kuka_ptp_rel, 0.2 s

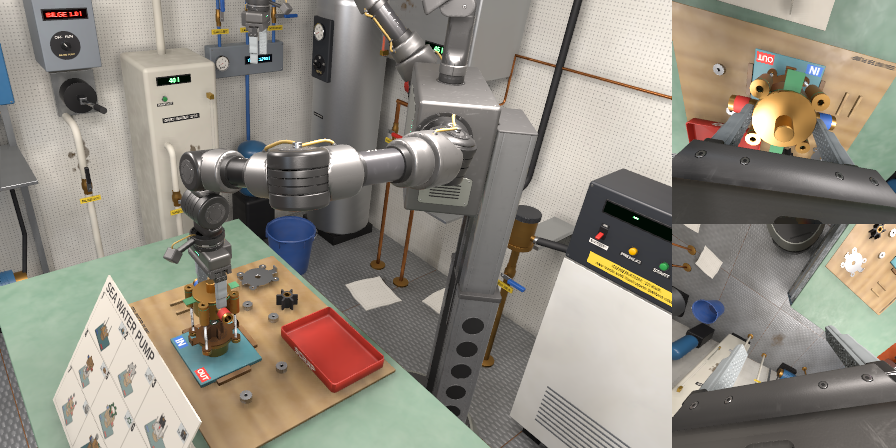R joints 141 7 -141 64 -85 62 125, 574 -240 543, 0 0 -100, 0 100 0, 110. L joints 102 48 -115 92 -74 8 -6, 537 412 190, -1 0 -100, 67 -74 0, 82. Torso joints 886. Base. Camera 235 1295 909, 4 -86 -51, -99 -9 7

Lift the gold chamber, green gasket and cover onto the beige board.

R: PTP_REL {A1 0.03, A2 0.19, A3 0.08, A4 0.14, A5 0.01, A6 -0.12, A7 0.03}
L: PTP_REL {A1 2.79, A2 -1.59, A3 -2.15, A4 -0.12, A5 0.35, A6 2.13, A7 1.11}
L: GRIP(69.8)
